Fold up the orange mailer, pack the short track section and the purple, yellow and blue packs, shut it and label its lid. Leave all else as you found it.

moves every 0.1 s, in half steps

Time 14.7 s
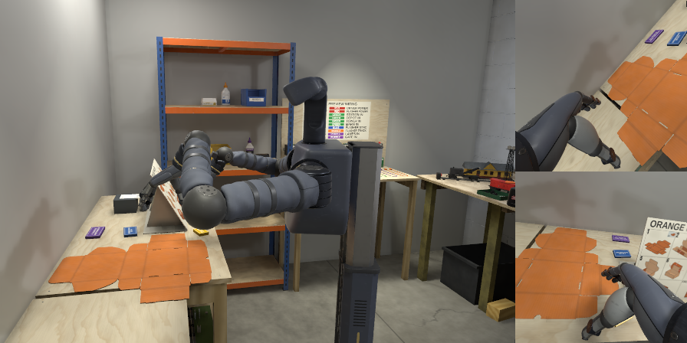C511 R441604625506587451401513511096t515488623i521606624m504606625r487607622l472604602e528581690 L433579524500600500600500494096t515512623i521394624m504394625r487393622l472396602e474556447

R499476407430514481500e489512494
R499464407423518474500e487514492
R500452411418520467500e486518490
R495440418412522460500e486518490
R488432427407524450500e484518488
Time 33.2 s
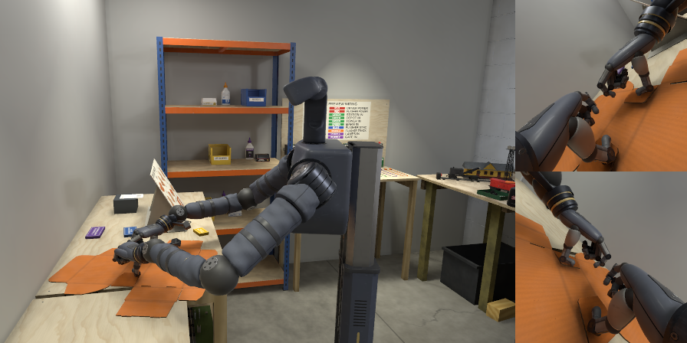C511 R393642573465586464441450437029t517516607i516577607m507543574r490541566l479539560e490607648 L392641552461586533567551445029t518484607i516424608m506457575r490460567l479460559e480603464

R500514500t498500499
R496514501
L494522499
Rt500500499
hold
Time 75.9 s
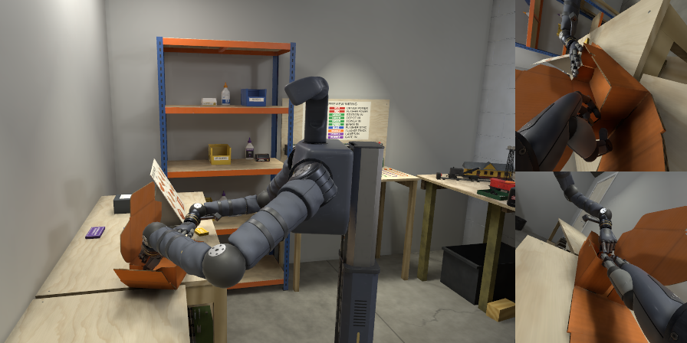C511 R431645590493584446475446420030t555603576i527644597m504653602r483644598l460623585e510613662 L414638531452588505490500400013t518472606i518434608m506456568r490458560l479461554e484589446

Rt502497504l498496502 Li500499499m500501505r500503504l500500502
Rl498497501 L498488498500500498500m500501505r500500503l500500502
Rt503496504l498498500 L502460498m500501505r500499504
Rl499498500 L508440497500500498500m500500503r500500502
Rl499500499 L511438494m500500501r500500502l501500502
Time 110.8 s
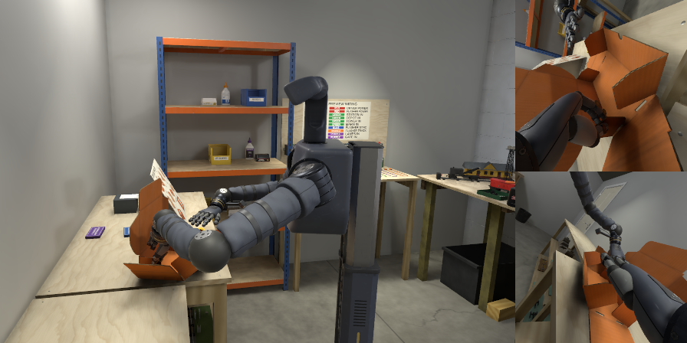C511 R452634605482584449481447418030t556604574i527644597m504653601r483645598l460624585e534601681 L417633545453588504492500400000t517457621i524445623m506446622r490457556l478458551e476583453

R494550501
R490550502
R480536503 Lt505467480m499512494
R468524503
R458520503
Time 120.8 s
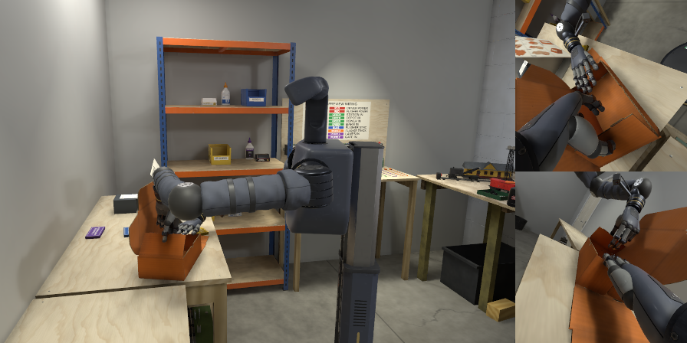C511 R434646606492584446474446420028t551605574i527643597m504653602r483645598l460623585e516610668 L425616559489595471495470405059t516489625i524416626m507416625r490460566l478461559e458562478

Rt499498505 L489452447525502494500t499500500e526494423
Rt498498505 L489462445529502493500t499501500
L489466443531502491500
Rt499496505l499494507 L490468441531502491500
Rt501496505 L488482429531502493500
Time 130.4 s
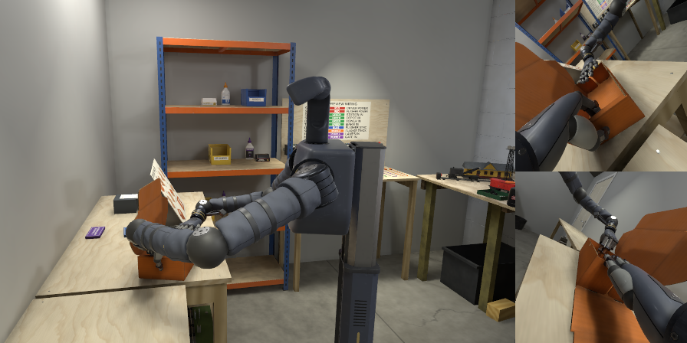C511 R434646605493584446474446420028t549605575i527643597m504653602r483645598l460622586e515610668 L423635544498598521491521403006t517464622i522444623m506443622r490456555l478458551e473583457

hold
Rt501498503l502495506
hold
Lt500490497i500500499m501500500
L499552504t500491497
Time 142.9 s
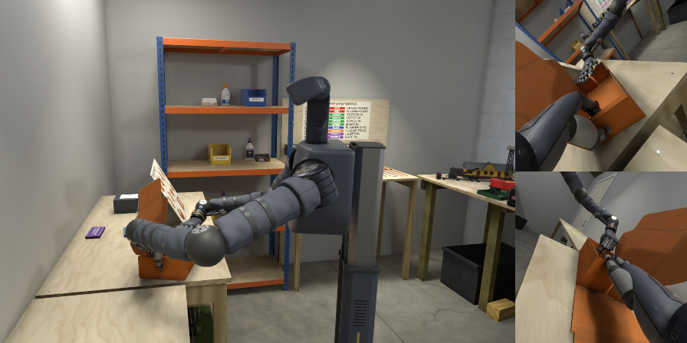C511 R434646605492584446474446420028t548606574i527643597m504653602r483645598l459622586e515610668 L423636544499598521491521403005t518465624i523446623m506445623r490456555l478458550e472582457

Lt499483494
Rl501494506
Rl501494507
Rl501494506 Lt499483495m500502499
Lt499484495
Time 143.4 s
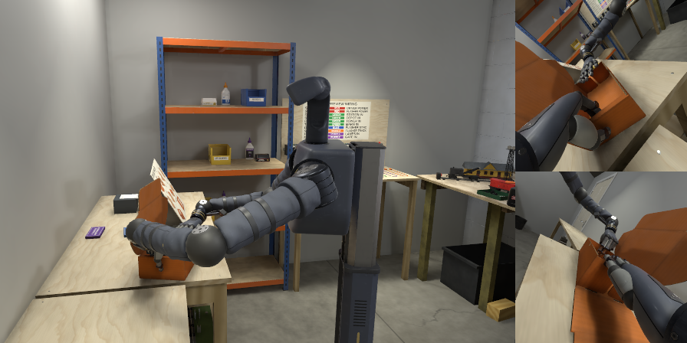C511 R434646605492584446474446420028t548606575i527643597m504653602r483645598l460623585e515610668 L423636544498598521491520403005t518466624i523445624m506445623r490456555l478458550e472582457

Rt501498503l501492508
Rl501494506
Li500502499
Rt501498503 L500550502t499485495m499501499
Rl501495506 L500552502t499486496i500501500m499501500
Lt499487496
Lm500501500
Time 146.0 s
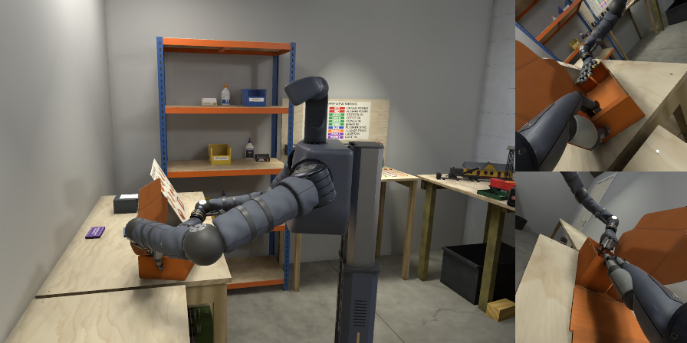C511 R434646606493584446474446420028t551606574i527643597m504653602r483645598l461623585e516610668 L423635544500598519491519402003t517464623i524446624m504446623r490456556l478458551e472581457

hold
hold
Rl499492508
Rt499498504l498491508 Lt503466483i499514493m501512493
Rl498492508 L500504502t501485495i500506498m501505498
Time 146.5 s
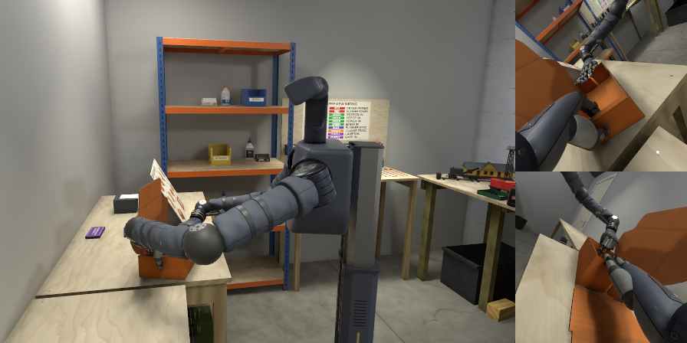C511 R434646606492584446474446420028t551606574i527643597m504653602r483645598l461622586e516610668 L423635544501598519491519402004t517464623i520446624m506446623r490456556l478458551e472580457

Rl498494506 L502506502502498498500t500501500i500499500m499500500r500500501
Rl498494506 L502506502t500502500i500498500m498498500r500500501
Rl498494506 Lt500502500i500497500m499497500r500499500
Rt500497504 Lt501502499i500496500m499496499
Lr500500499
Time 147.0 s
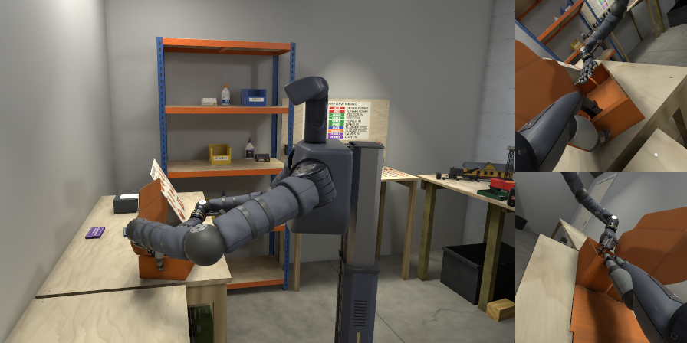C511 R434646605492584446474446420028t550606574i527643597m504653602r483645598l461623585e516610668 L424635544502598520492520402013t517469624i521441624m504441623r490456556l478458551e472581456

Lt501501499
Rt500498505
Lt499501501i501498500m501498501r500503505l500502504
Lt499494500i502500500m503499501r500504509l501502508
Rt498497505 L496504499t500484496i502506498m502504499r500502506l501502505
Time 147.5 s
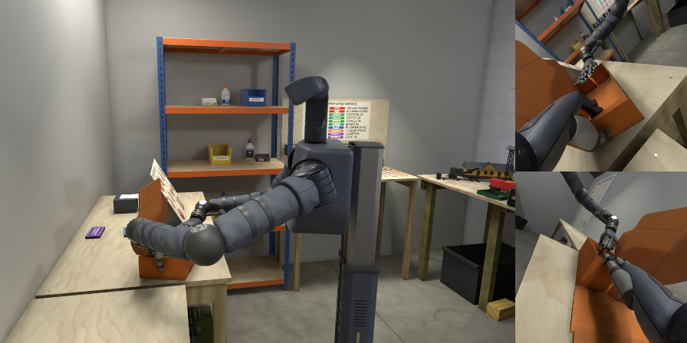C511 R434646605493584446474446420027t551606574i527643597m504653602r483645598l460623585e516610668 L424635544501598520492520402015t516468624i522438625m505438624r490460562l479461556e472581456

Rt499496505 L493506497t501475491i500511497m501510496r500499500l501500500
Rt500496506 Lt501482493i499509497m500508496r500500497
Rt501496505 Lt500488496i499505499m500504499r500500497
Rt503496505 Lt500494498i500500501m500499501r500499497l500499498
Rl499495505 Lt500497500i501499501m500498502r500499497l500499498
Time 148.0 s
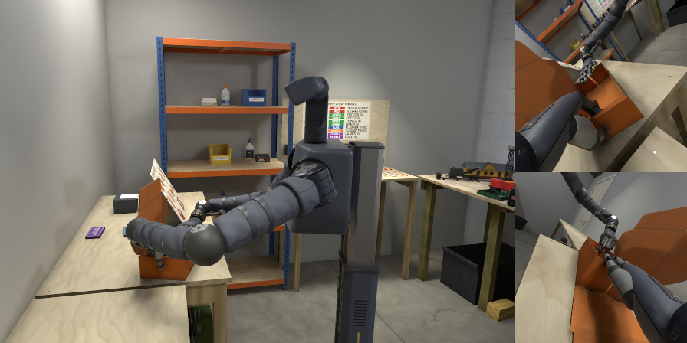C511 R434646605493584446474446420028t550605574i527643597m504653602r483645598l460623585e516610668 L424635544501598520492520402007t516464623i523442624m506442623r490457559l479460554e472581456

Lt500499500i501498500m500497501l500499498
Rt502496505 Lt499500500m500498501
Rt501496505 Lt499501500i500499500r500501500
Rt501497505 Lt500501500r500501501l500500501
Rt500497505 L496506501t500502500m500499500r500501502l500501502
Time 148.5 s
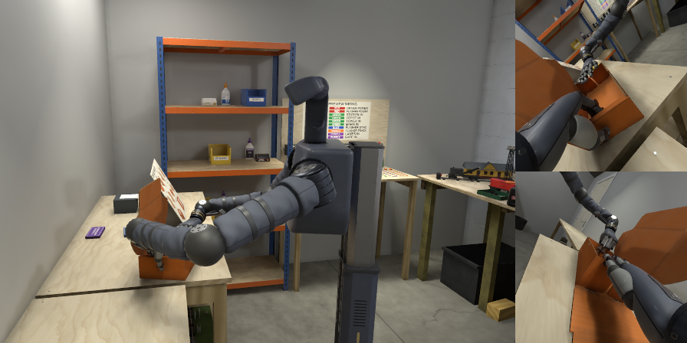C511 R434646605493584446474446420028t550605574i527643597m504653602r483645598l461623585e515610668 L424635544501598520492520402012t516466623i523439625m506439625r490458558l478459553e472581456

L496504501t500501500r500500501l500500501
Rl498495506 L496500501t500499500m500501500r500499499l500500499
Rt500497505 L496498501t500501500i500499500m500499500
Lt500502500i500498500m500498500
Rl498495505 Lt500503500i500496500m500496500
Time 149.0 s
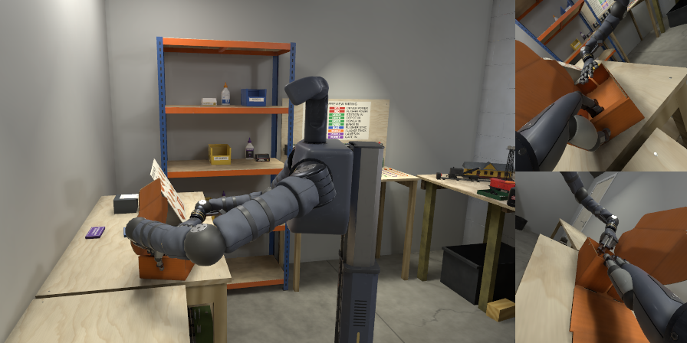C511 R434646605493584446474446420028t550606574i527643597m504653602r483645598l460624584e516610668 L424634544502598520492520402017t516468623i524436625m506436625r490457558l478459552e472581456

Rl498494506 Lt500506501i500495500m500495500r500501502l501500501
Lt499506501i500494500m500495500r500500503l500500503
Rl498494506 Li500495500m500495500r500502506l500501503
Rl498494506 Lt499503500i500496500
Lr500501504l500500502
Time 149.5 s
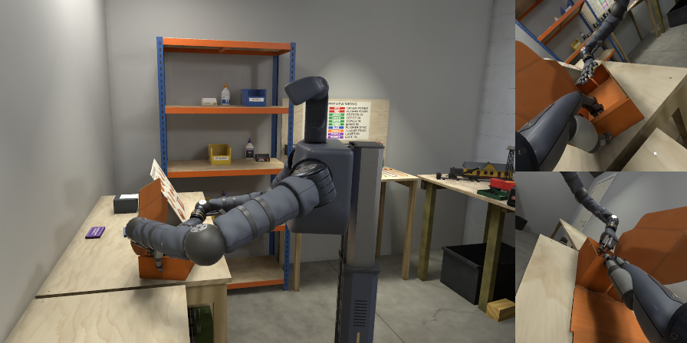C511 R434646605493584446474446420028t550606574i527643597m504653602r483645598l460623585e516610668 L424634544502598520492520402031t515475624i524428625m506429625r490459563l478460556e472581456

Rl498494506 Ll501500502
Li500501500r500500502
Rl498494506 L494504503496500499500t500498500i500504500m500499500l501501503
L496506515482500501500i500505500
L498508527468500501500t500496499i500502499m500502499
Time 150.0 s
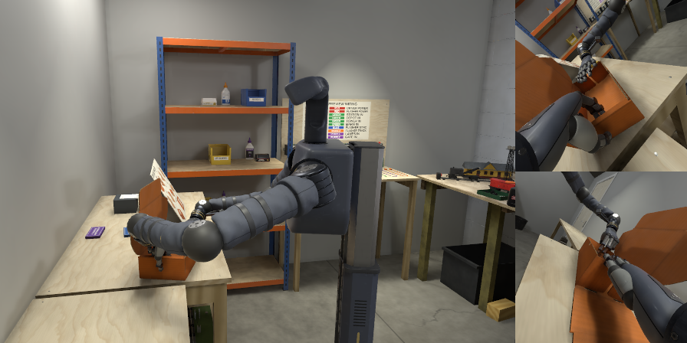C511 R434646605493584446474446420028t550606574i527643597m504653602r483645598l460623585e516610668 L424634545501599511492512401029t515473624i524431625m506428625r490460565l479461559e471579457

L498512525462500502500t501483495i499507498m500509497r500500499l500500499
L496514515462500502500t502480494i499507498m500511497r500500497l500500497e468458540
L495514509468500503500t502478494
Rl499494506 L495512507474500502500t502478493i499506499m500506499r500500497l501500497
L495510507484500501500t502478493i500505499m500505499r500500497
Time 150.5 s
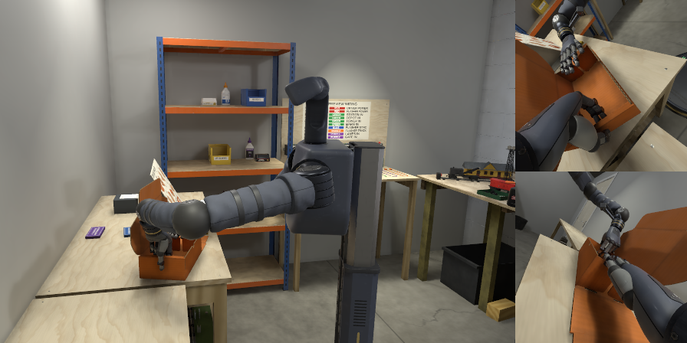C511 R434646605493584446474446420028t550606574i527643597m504653602r483645598l460622585e515610668 L424636545498598481493481402015t516468623i523438624m506438623r490459562l479461556e463569467

Lt501478493i500506499m500505499l500499498
L497506507506500499500t501477492i500505499m500505498r499499498
L497504505512500498500t501476491i499506498m499506498l500499499
L497502505516500497500t502475490i499506498m499506498l500499499
L497502507518500497500t502475490i499506498m499506498r500500499
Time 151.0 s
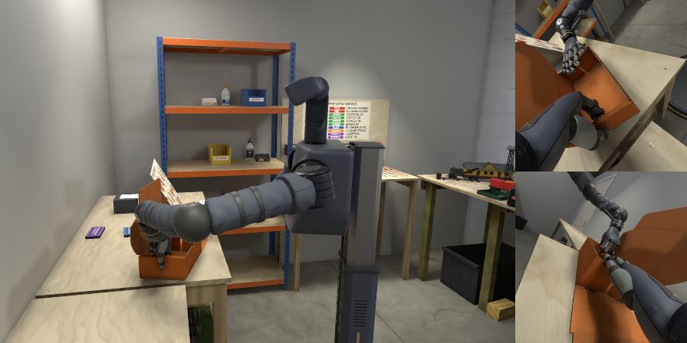C511 R434646605493584446474446420028t550606574i527643597m504653602r483645598l460622585e516610668 L424636544499599488493488401006t516464623i522443622m505443622r490458559l478459554e464570465

L497500505518502497500t502474489i499505499m500506498
L497500505520500497500t502472488i500505499m500506498r500500499
L496500503520500497500t503471487i499507498m500508497l500500499
Rl499495506 L496498501522500496500t503470486
L496498501522500496500t503469485i499509497m500510495
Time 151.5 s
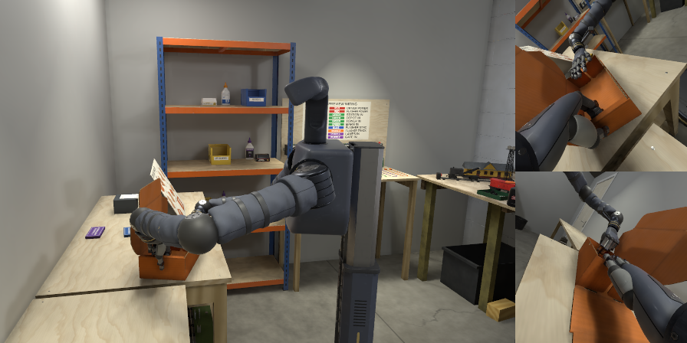C511 R434646605493584446474446420028t550606574i527643597m504653602r483645598l460623585e516610668 L424635544500600504492504400004t516462623i522443623m506444623r490457558l478459553e468575460

L496498501522500496500t503468484i499510496m500511494r500500499
L496498499524498496500i499511496m499512494
L496498499522498496500t503467482m499512493
L496498501514498498500t503466482i498512495m499513493l501499499
Lt503465481m499514492
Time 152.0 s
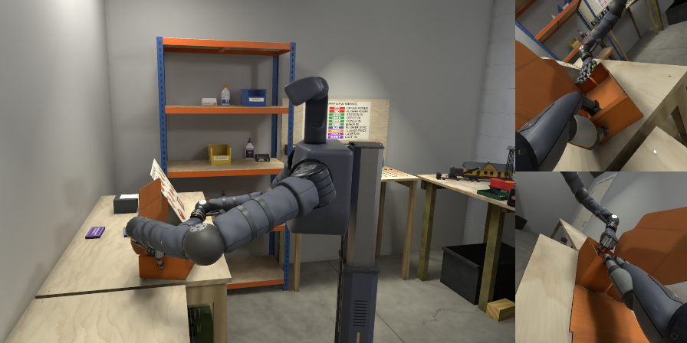C511 R434646606492584446474446420028t550606574i527643597m504653602r483645598l460624584e516610668 L424634544501598519492519402003t516462623i524443624m507444624r490456558l478459552e472580456

Lt504465480
Rl499493507 Lt504464479i497513494m498515491r500501498
L494502501504500497500
L494514501t503468483i498511495m503513492r500500498l500500499e502502500
L494524501t503470485i499510496m505512493
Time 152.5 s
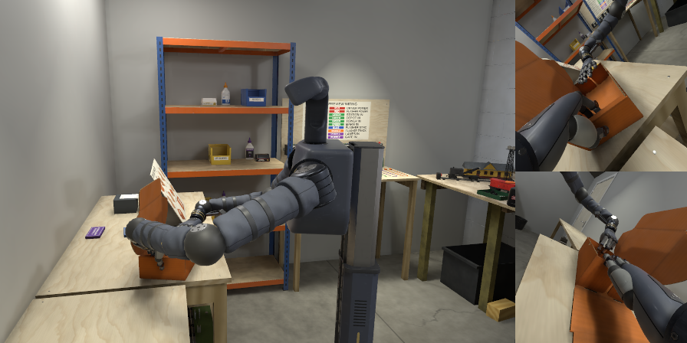C511 R434646605492584446474446420028t550606574i527643597m504653602r483645598l460623585e516610668 L424635544501598520491520402003t515462623i523444624m503444623r490456557l478458551e472580456

L494530501t502472486i499509496m504511493
Rt500497505 L494540501t501473487i499508497m501510494r500501499
L496550501t503473488i499509496m500508496
L496558499t503474488
L496562499
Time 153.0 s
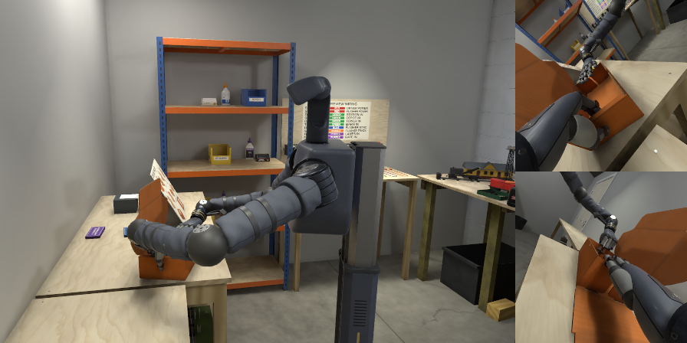C511 R434646605492584446474446420027t548606575i527643597m504653602r483645598l459622585e515610668 L424635544498598521491521403004t517463623i524444624m506444623r489455557l478458551e473581456

Rt502496504l501495505 L496564499t502474489i498508497
Rt503496504 Lt502475489
Rl502495505 Lm499507496
Rt504497504
Rt503497504l501495506
R496532501505498495500l501496505
Rl501495506
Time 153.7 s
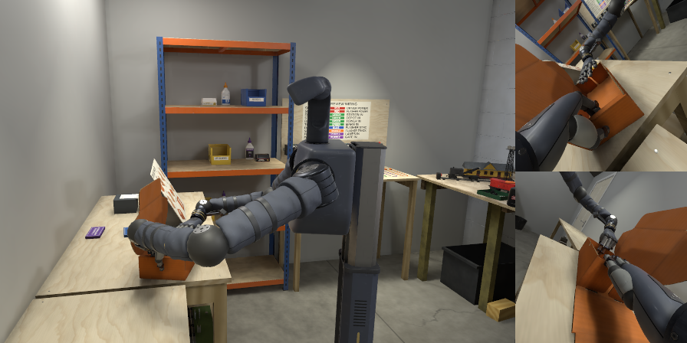C511 R434646605493584446474446420028t548606575i527643597m504653602r483645598l460623585e515610668 L424636544497598521490521403004t517463623i523444624m506444623r489455557l478458551e473582456

Rl501495506
Rt503497503
Rl502495506 Lt501479492i499506498m500506498
Lt501482493i499505498m500504498
Rl501494506 Lt500484494i499504498
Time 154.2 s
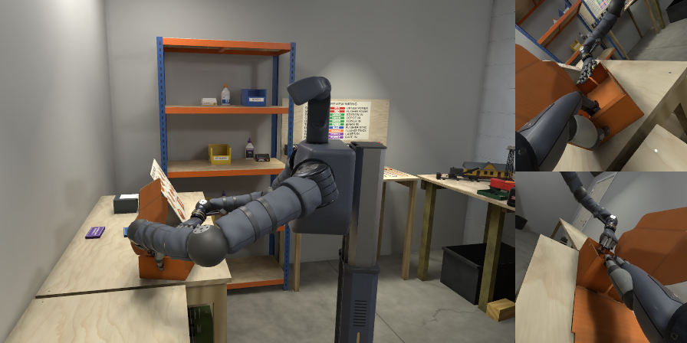C511 R434646606493584446474446420028t548606574i527643597m504653602r483645598l460624584e515610668 L424636544497598521490521403004t517463623i523444624m506444623r489455557l478458551e473582456

Rt502498503 Lt500485495i499503499m500503499
Lt500486496m500502499
Li500502499
Lt500486496
Lt500486496
Rt502497503 Lt500486496i500501500m500501500
Rt503497503 Lt500488497i500500501m499500500
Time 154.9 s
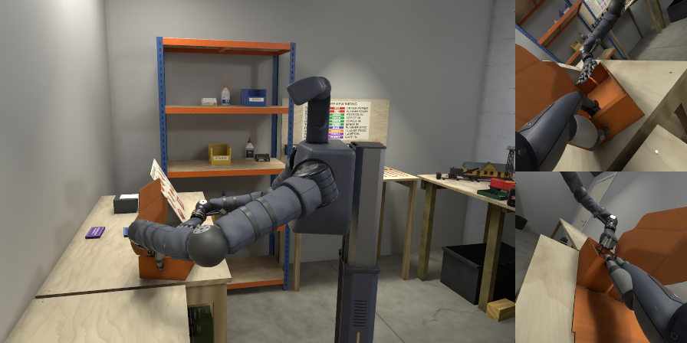C511 R434646606493584446474446420027t548606574i527643597m504653602r483645598l460623585e515610668 L424636544497598521490521403006t517465624i523444623m506444623r489456556l478458551e473582456

Lt500490497i500499500m500499500
Rt503498503 Li500499500m500499500
Rt502498503 Lt499491498
Lt499492498m500499501
Li500499500
Rt502497504
Lt499492498l500500501
Lr500501501
hold
Rt503497504
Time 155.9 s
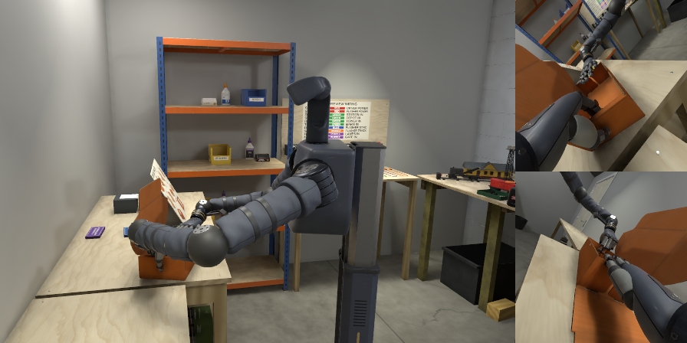C511 R434646606493584446474446420027t548606574i527643597m504653602r483645598l460623585e515610668 L423636544496598522491521403009t516466624i523442624m506442624r489456556l478458551e473582456

R488508502500500498500 L488508502500500498500
hold
Rt500498503
Rt500499502
Rt500499501
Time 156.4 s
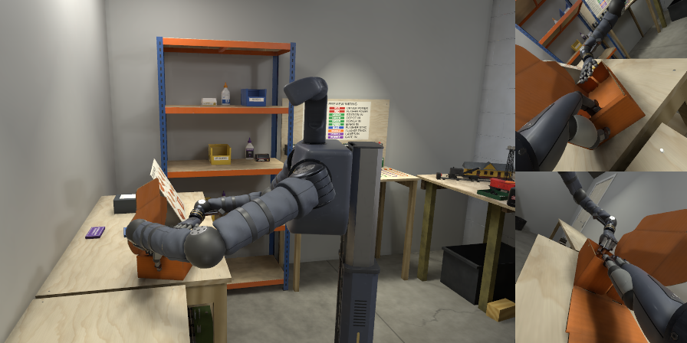C511 R433645606492583445474445420029t551604576i527643597m504653602r483645598l461621587e515610668 L422635544496598522491521403010t516465624i523441624m506441625r489457557l478458551e473582456

Rl500498503 Lt500493498
Rt502499500l500498502 L500510500
R504520499503500495500l500499502 L504520499499500496500
R510536500507500493500 L510548496498500490500
R512544500509500490500t501499501l500498502 L515566495497500484500
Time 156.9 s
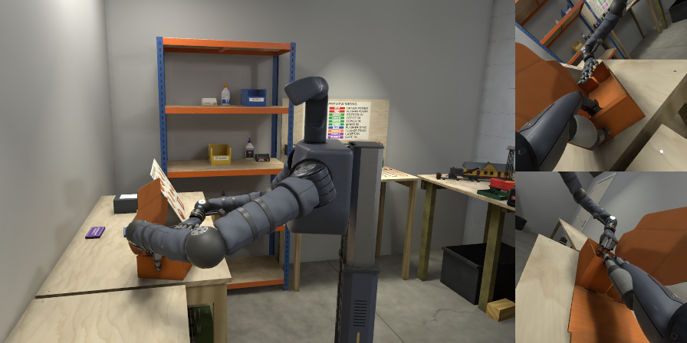C511 R433646606493584446474446420028t551606574i527643597m504653602r483645598l460625583e515610668 L422636545497597523491523403010t516466624i523441624m506441624r489456556l478458551e473582456

R508544501t501498502l500495506 L515568493
hold
Rt502497504l500493508
Rt502497504l500494507
Rt501498505l500493508 L509562494t501489497i500501500m500502499
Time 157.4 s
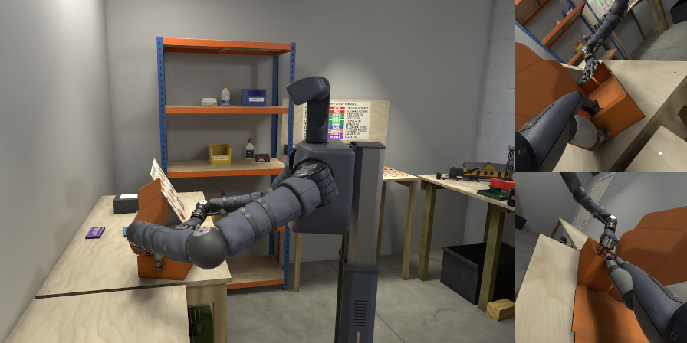C511 R434646606493584446473447420027t549607572i527643597m504653602r483645598l460626581e515610668 L423636545497597523492523403010t515466624i523441624m506441624r490456556l478458551e473583457

Rt501497505l500492509 L502548498494502487500t501487496i500503500m500503499e496506511
Rl500492509 L496530501490502487500t501486496
Rt501496505l500491509 L496514503482502489500r500501500
R504542499t501497505l500491509 L497506507472500492500
Rl500490509 L498508511469500495500t501487496i499504498m500505498l501500500
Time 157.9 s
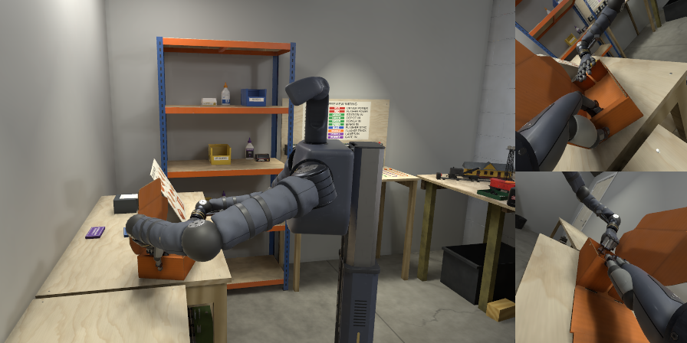C511 R434646605492584446474446420027t547606574i527643597m504653602r483645598l460625582e516610668 L423635544500599511491511401008t515465624i523441625m506441625r490457555l478458551e469578459

Rl499490510 L499510508473500498500i499505498
Rt502497505l499490508 L499508504484500499500i499504499m500504499
Rl499493506
Rt503495506 L496508503
Rt506494506l499496504
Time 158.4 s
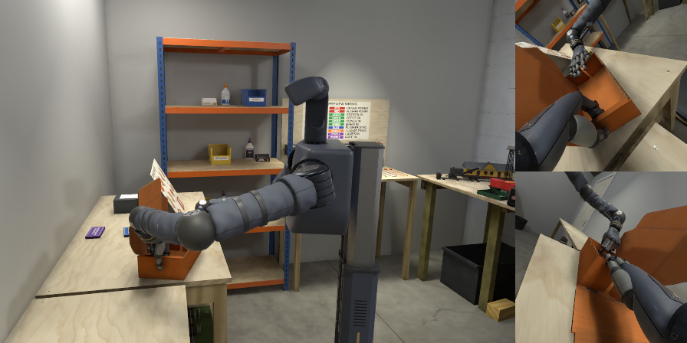C511 R434646605493584446473447420026t548607573i527643597m504653602r483645598l461622584e516610668 L423636545501600499492499400006t515465624i523443624m506443624r490457556l478458551e466574463

Rt507493507l499497504
L496506503502500500500t504475489i499507497m499507496r500500501
Rt508492508 L496506501506500499500t506462480i498514494m499513493l500500501
Rl498494506 L496504499512500498500t507458476i498515493m499514492
Rt507492508l498494507 L496504499513500496500i498515493m499515492l501500500
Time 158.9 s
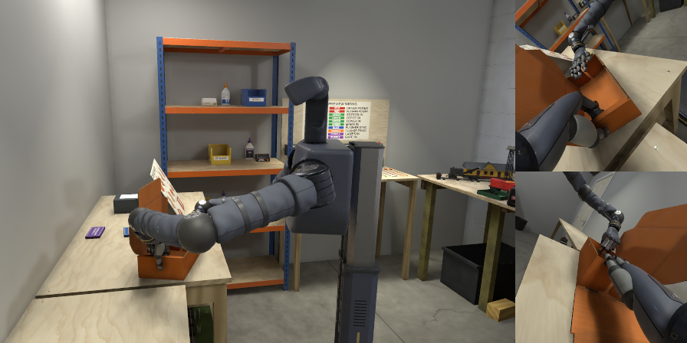C511 R434646605494584446473447420027t549606573i527643597m504653602r483645598l461624583e515610668 L423636545501600503491503400003t515463624i523445624m506445623r490456557l478458552e468576461

Rl498494507 L496502499515500495500r500501499l501500499
Rl497494507 L498502498517500495500t506458475r500501499
Rt506493508l497491509 L497502496517498495500t506458475l500500499
L497500496517498495500
Rt505493508l496491509 L497500496515498495500
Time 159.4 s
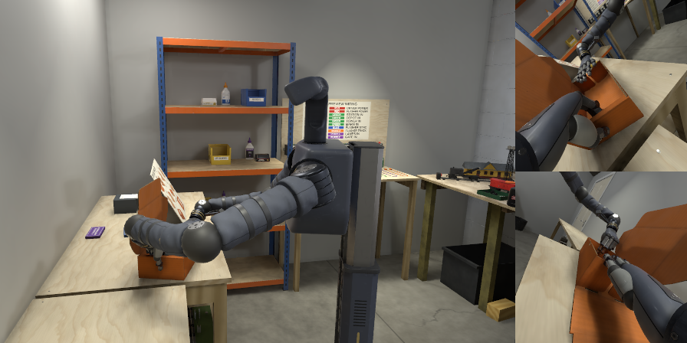C511 R434646605494584446473447420028t550606574i527643597m504653602r483645598l461623584e515610668 L423635544502599517490517402003t516464624i524445624m508445624r489456557l478458551e471580458

Rl496491509 Le505504493
Rl496491509
Rt505494506
hold
hold
R507538503t505495506 Lt506461478i496513494m497514492r500501499
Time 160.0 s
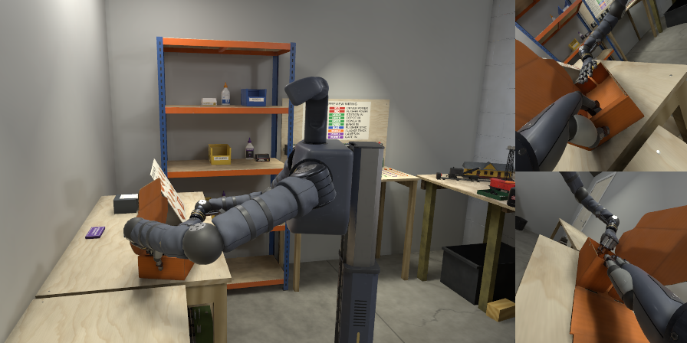C511 R434646605494584446473447420028t548605575i527643597m504653602r483645598l460623585e515610668 L423635544502598519490519402003t516463624i524445624m508445624r489455557l478458551e471581458

R509534503t506495505 Lt504467484i497510496m497510494
R508528501t505496505 Lt503473488i498507497m497508495
R508526501 Lt503476490i499505498m498506496
R508526501t505496504 Lt503479492i499504498m499505497
Rt506496503l499493507 Lt502481493i499503499m500504498
